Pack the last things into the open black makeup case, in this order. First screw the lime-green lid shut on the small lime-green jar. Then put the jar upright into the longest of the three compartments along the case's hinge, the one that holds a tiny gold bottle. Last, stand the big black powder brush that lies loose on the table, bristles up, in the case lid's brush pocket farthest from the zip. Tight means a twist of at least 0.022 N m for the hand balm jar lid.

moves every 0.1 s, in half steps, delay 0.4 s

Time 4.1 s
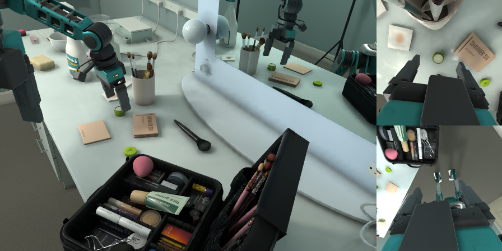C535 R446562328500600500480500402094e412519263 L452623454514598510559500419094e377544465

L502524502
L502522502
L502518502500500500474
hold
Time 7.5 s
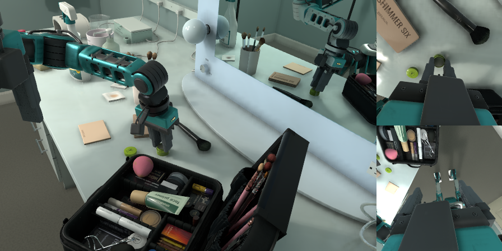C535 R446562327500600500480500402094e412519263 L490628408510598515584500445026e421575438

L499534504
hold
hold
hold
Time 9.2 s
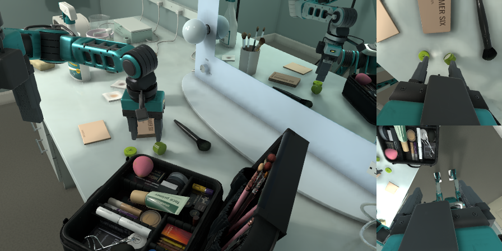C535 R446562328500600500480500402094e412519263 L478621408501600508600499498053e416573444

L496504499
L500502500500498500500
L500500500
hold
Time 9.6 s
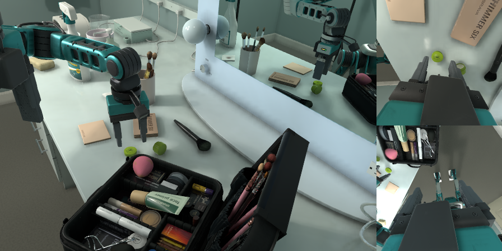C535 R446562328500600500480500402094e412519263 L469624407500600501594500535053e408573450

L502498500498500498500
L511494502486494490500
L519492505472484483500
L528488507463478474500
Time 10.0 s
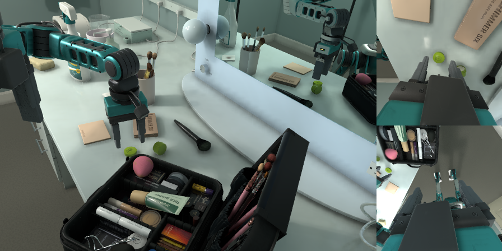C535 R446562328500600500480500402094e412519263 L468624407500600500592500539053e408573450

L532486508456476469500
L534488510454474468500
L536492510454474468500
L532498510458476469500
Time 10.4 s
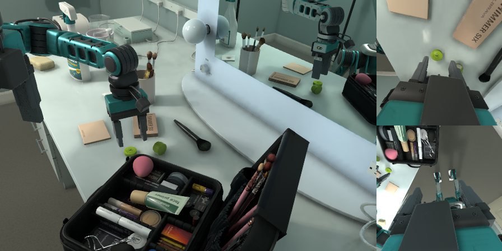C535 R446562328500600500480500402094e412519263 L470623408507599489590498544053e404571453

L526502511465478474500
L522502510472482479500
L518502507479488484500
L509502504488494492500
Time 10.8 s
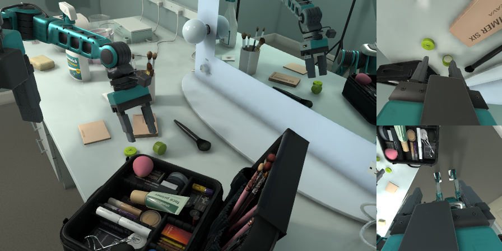C535 R446562328500600500480500402094e412519263 L478621410534586461579497562053e392563460

hold
hold
L506512497500498500500
L509522492
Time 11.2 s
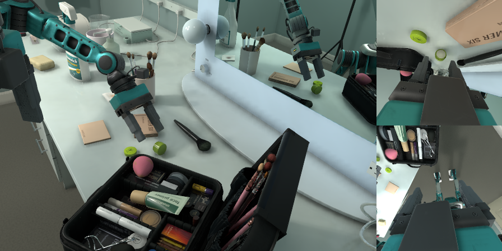C535 R446562328500600500480500402094e412519263 L483621412553568450569500572053e388558462

L510528490500498500500
L510526490
L512522490
L510518490
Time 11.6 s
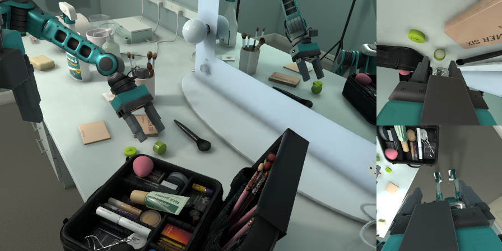C535 R446562328500600500480500402094e412519263 L483622412554567449568500573053e389559462

L509514492
L507510495500498500500
L504506497
hold
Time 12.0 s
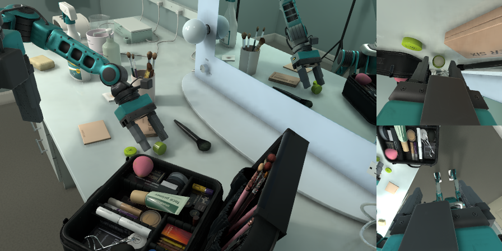C535 R446562328500600500480500402094e412519263 L486628409555567450567500574053e391566460

hold
L500500498500500500474
hold
L500500500
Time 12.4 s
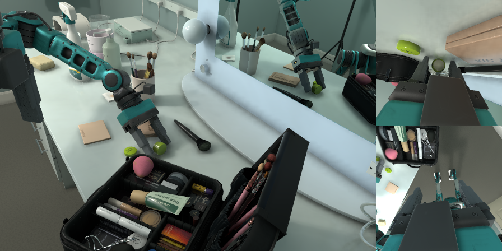C535 R446562328500600500480500402094e412519263 L487630408555567450567500574053e392569459

hold
hold
hold
hold
L500500500500500500492
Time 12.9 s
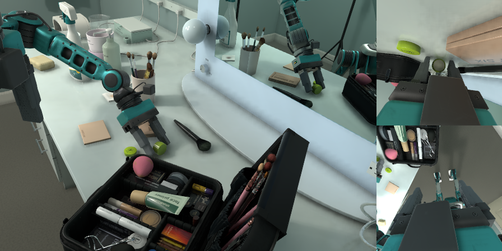C535 R446562328500600500480500402094e412519263 L487631408555567450567500574042e392569459

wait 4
L500482500513512496500
L498464500529528491500
L498462502542542484500
L500472502552552483500
L504480501558556481500
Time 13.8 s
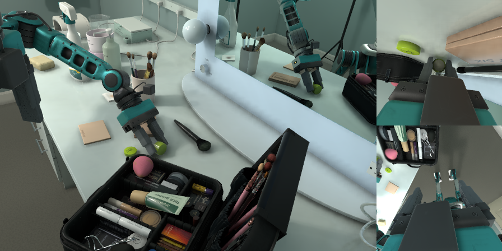C535 R446562328500600500480500402094e412519263 L487631408555567450567500574033e392569459

L507484503559556479500
L505490503559556479500
L505494503558556481500e519498493
L507498505558556481500
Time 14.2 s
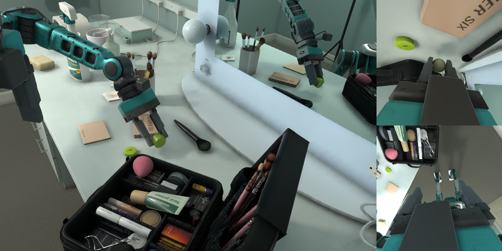C535 R446562328500600500480500402094e412519263 L487623408549576456584473547033e394566459

L509498504557556479500
L507504503557556479500
L507506505557556479500
L509508503558556481500
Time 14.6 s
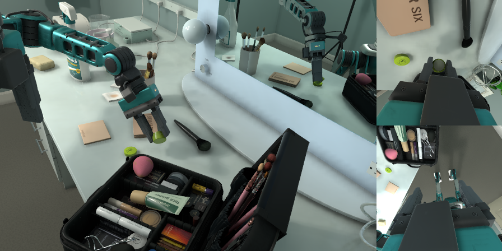C535 R446562328500600500480500402094e412519263 L488621409546585473586450490033e398567457

L511510502560556481500
L511514502559556479500
L508516501555554480500
L506520501542542486500
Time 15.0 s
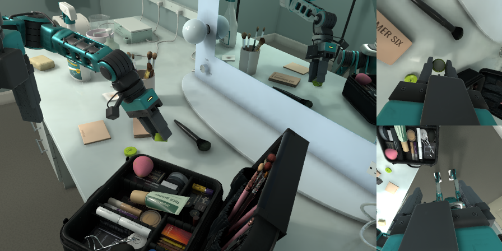C535 R446562328500600500480500402094e412519263 L490622410551585490561455435033e400569456

L502524500529528491500
L500526500515514495500
L500524500506506497500
L500516502
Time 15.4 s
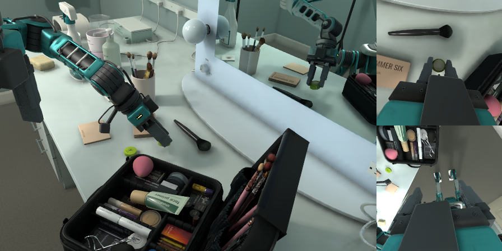C535 R446562328500600500480500402094e412519263 L492624411563578503520487403033e401570455

L500506502500500500500
hold
hold
L500502500500500500522
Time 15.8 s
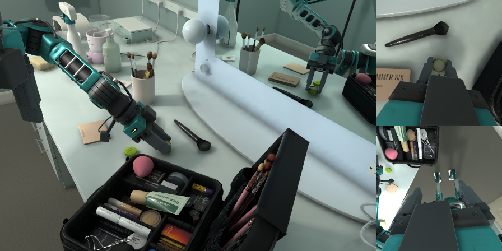C535 R446562328500600500480500402094e412519263 L493630410567574504506500400033e401572455

hold
hold
hold
hold
hold
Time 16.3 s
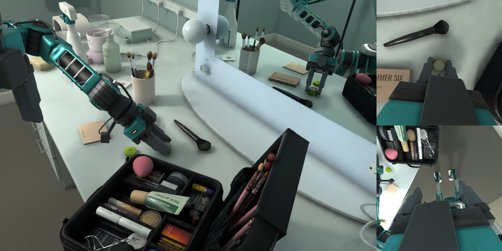C535 R446562328500600500480500402094e412519263 L493630411567574504506500400033e401572454

L496492501
L490480500
L484470499
L477464498
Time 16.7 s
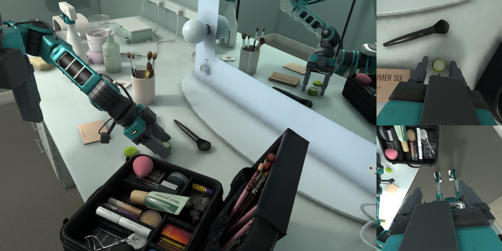C535 R446562328500600500480500402094e412520263 L493631411567574504506500400055e401573454

L477466498498494502500
L480472500497486505500
L480480502494470511500
L476488502487448521500
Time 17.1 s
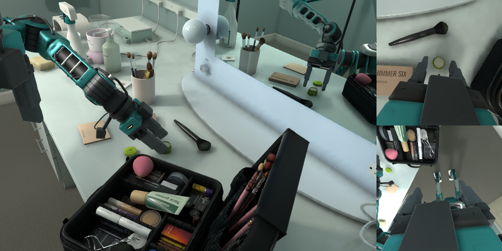C535 R446562328500600500480500402094e412519263 L490626410567574504506500400055e400570456

L472492501484434525500
L470496501485430527500e545522467
L469498499485430527497
L471502499485430527500
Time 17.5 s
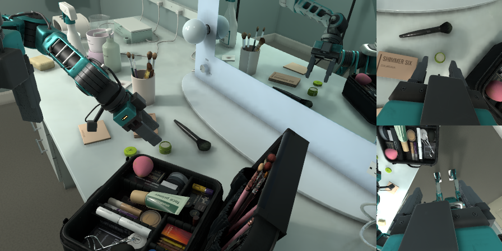C535 R446562328500600500480500402094e412519263 L485620411561578512524497403055e399568457

L473506497482430524500
L475506494477430516500
L474510492473430509500
L476516490472430505500
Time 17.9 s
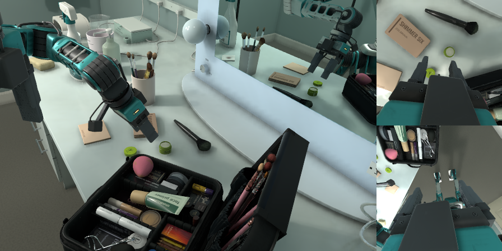C535 R446562328500600500480500402094e412519263 L478619411532591527570496429052e408573450

L478516490472436505500e487506508
L480514491474444503500e484500513
L484512493480452502500
L489508494484462503500
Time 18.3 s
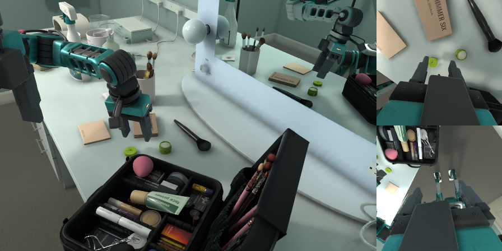C535 R446562328500600500480500402094e412519263 L473621409508598520597497476052e412577445

L493506495488474502500
hold
hold
L500514500
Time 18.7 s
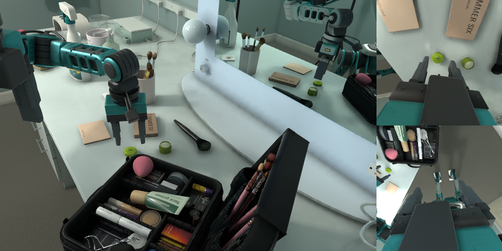C535 R446562328500600500480500402094e412520263 L468624407500600504598499517052e409579447

L500528500500504498500
L500532500
L500526502
L500522500500502500500
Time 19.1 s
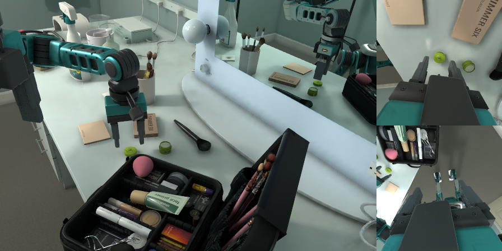C535 R446562328500600500480500402094e412520263 L468625407500600500597500525052e408579448

L502516500
L500508500
hold
hold
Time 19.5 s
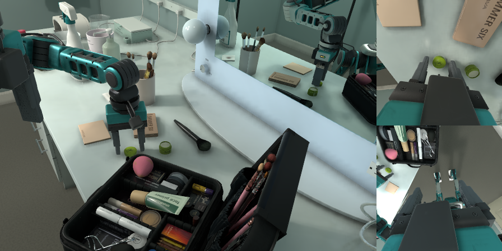C535 R446562328500600500480500402094e412520263 L468631407500600500597500524052e406581448

L500500500500500500467
hold
hold
hold
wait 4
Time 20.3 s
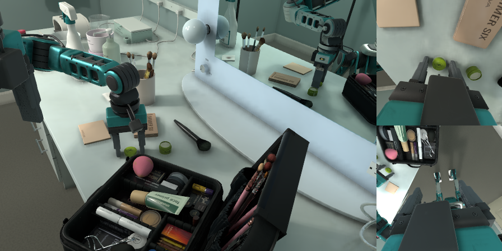C535 R446562328500600500480500402094e412520263 L468633407500600500597500523052e406581448

hold
hold
L502470500496498499500
L508444501487496496500
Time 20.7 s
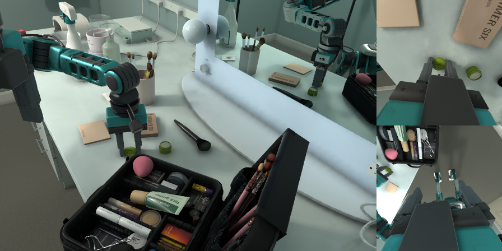C535 R446562328500600500480500402094e412520263 L468633407500600500597500523033e406581448

L529446513481494493500
L551466525474492492500
L569484534470490493500
L574494539472492491500
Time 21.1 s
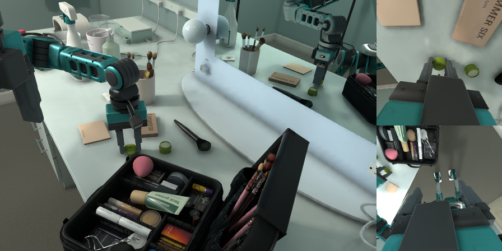C535 R446562328500600500480500402094e412520263 L468628407501600497597499524032e406580448

L563496533478494492500
L543498525485494495500
L523498512491496496500
L507500505
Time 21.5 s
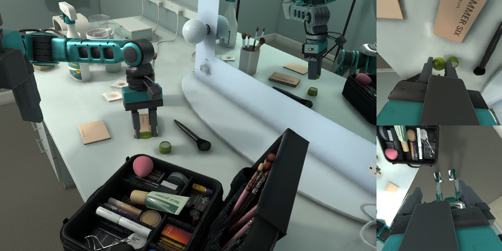C535 R446562328500600500480500402094e412520263 L480622413507597477595500530032e407578449

hold
hold
L504508491
L509516480502500502500
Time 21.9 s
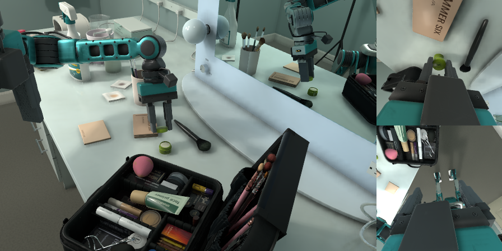C535 R446562328500600500480500402094e412520263 L489621418512594467594500533032e410579446

L508518478
L509516480
L507514484
L504512487
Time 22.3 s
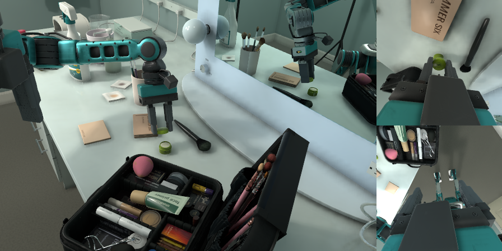C535 R446562328500600500480500402094e412520263 L489623416511594468594500533032e410580446

L504508487
L504504487502500500500
L504502491513500504500
L501504496524500508500
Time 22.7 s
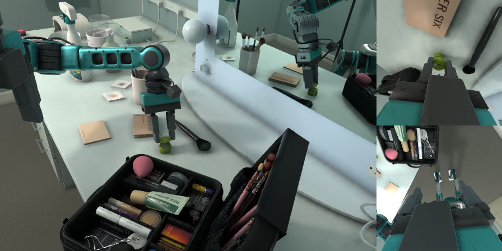C535 R446562328500600500480500402094e412520263 L491626412511594469594500533032e412582443

L500506498528500511500
L500506500528500511500
L500506500528500511500
L500506500526500510500
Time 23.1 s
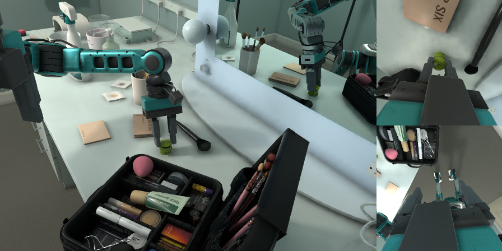C535 R446562328500600500480500402094e412520263 L491627410509596475594500533032e414582441

L500504500515500505500
hold
hold
L498506502500520500500
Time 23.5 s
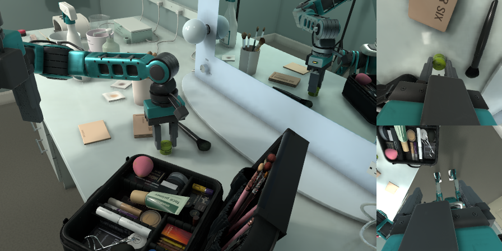C535 R446562328500600500480500402094e412520263 L491628410501600496594500533032e420581435

L500508502500558500500
L500508502500584502500
L498510502500590502500
L498512502500592500500
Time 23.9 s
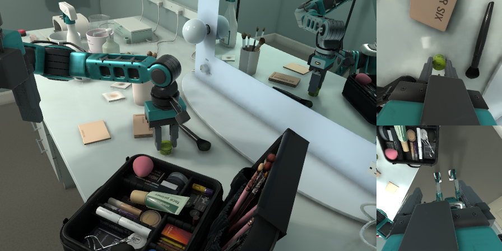C535 R446562328500600500480500402094e412520263 L492629410500600500595500531032e422581433

L498512502500592502500
L498512502502592502500
L498512500502592502500
L498512502500592502500
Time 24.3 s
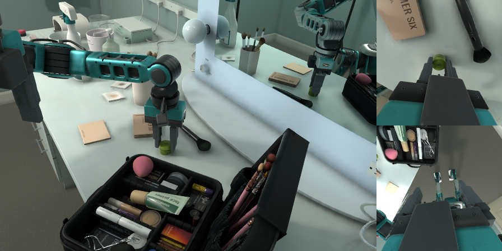C535 R446562327500600500480500402094e412520263 L492629410500600500596500471032e422580434

L498512502500592502500
L498512502500592502500
L498514502500592502500
L496512503502592502500
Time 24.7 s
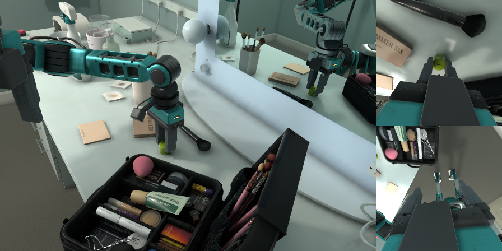C535 R446562327500600500480500402094e412520263 L492629410500600501555500416032e422579435

L496512503502592502500
L498512502500592502500
L498514502500592502500
L498512502500592502500
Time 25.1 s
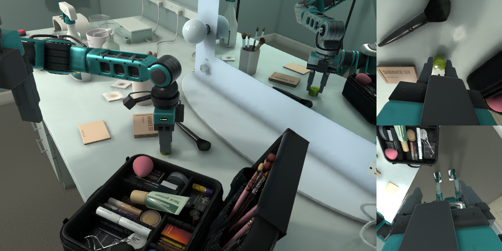C535 R446562327500600500480500402094e412520263 L492629410500600500488500401032e423577435

L498512502500592502500
L499514504500592500500
L499512504500592500500
L498512502502592500500
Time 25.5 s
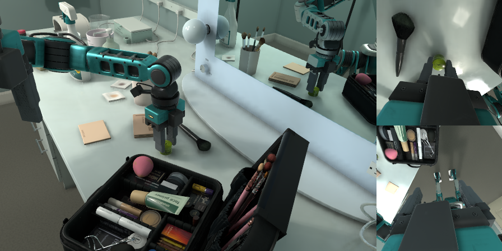C535 R446562327500600500480500402094e412520263 L492629410500600500427500432032e423576436

L498512502502592502500
L500512502500592502500
L500514502500592500500
L500512502500592500500
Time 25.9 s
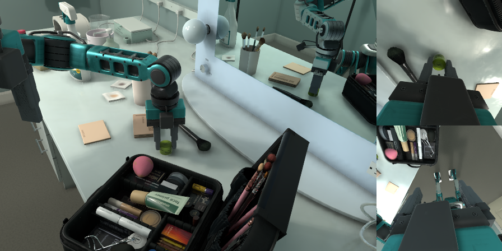C535 R446562327500600500480500402094e412520263 L492629410500600500400500494032e423575436

L500512502500592502500
L500512502500592502500
L498512502500592500500
L498514502500590500515
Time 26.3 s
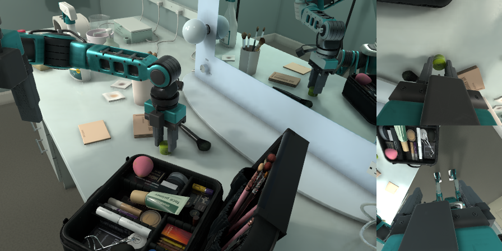C535 R446562327500600500480500402094e412520263 L491629410500600501420500560032e423574436

L498512502500564502500
L500510500500528500500
hold
L500494500500500500500
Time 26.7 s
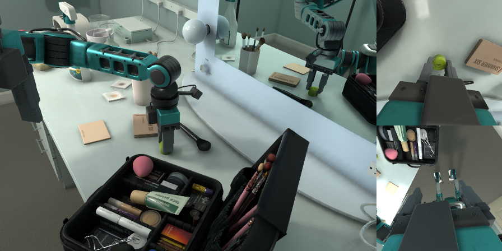C535 R446562327500600500480500402094e412520263 L492629410500600501477499597032e423573437

L500492500498472500500
L500492500498432500500
L500496500500412500500
L500498498502408500500
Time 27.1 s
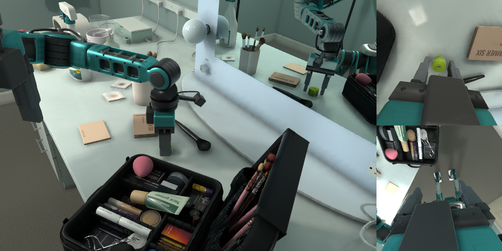C535 R446562328500600500480500402094e412520263 L491630410500600501498499600047e423573437

L500500500500406500500
L500500500500406498500
L500500500500406500500
L500500500500408500500
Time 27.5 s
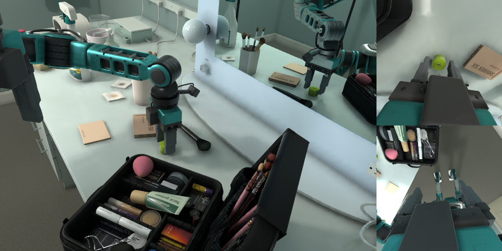C535 R446562328500600500480500402094e412520263 L491629410500600501449499586047e423574437

L500500500500408500500
L500500500500408500500
L500502500500418500471
L500502500500454500500
